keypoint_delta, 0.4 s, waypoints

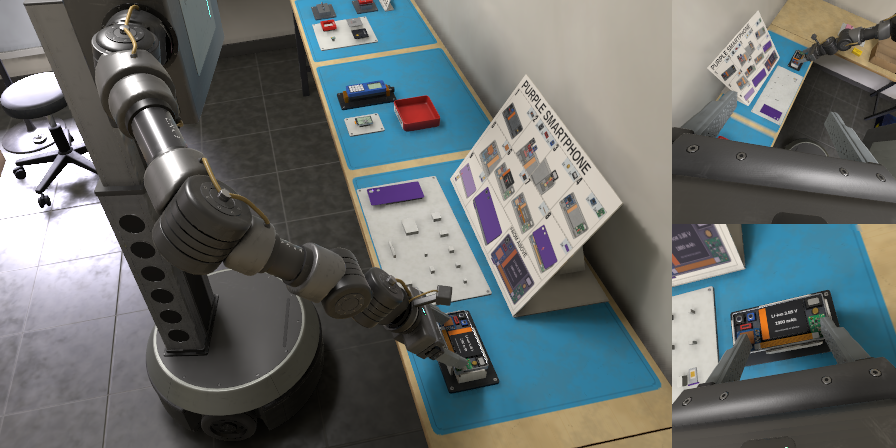R 138 912 643, 64 75 12, 18 0 -98, 87. L -48 355 1233, 37 66 -65, -89 6 -44, 110. Base. Camera 958, -5 69 72, 100 7 0

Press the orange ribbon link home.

R499497507510500455492500534 L500500500 B500500500
